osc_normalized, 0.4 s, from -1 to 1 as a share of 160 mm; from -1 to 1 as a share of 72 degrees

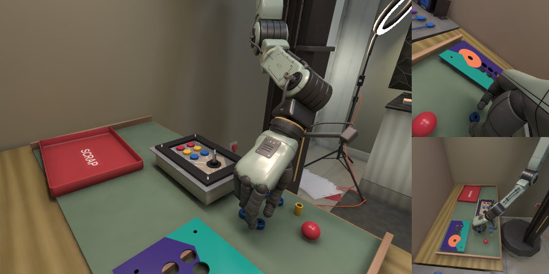R 317 554 839, 1 0 -100, 91 41 1, 16, tips 19 32 148, 20 81 150, 8 52 80, -13 50 71. Base. Camera 526 861 1166, -26 -87 -41, -96 27 3

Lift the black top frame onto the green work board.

[0.003, -0.002, 0.172, 0.000, 0.000, 0.000, 0.72, 0.000, 0.000, 0.000, 0.000, 0.000, 0.000, 0.000, -0.006, 0.024, 0.000, -0.006, 0.027, 0.000, 0.000, 0.000]
